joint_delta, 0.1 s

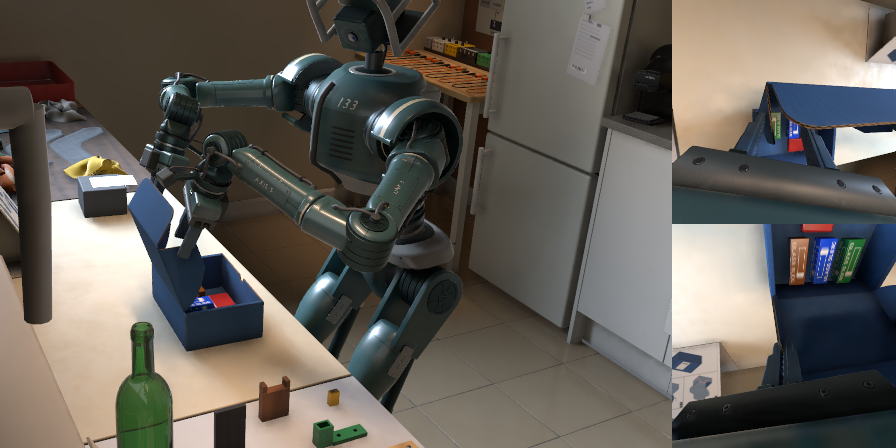R joints 82 35 -79 111 -113 85 66, 488 -82 968, 39 13 -91, -17 98 7, 2. L joints 69 42 -61 109 74 -87 50, 487 119 975, 27 -28 -92, -24 -95 22, 49. Torso joints 372. Base. Camera 954 1457 1602, -47 -80 -38, -87 48 6

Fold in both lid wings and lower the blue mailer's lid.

R500500501501500498500498 L471501564385694511345517
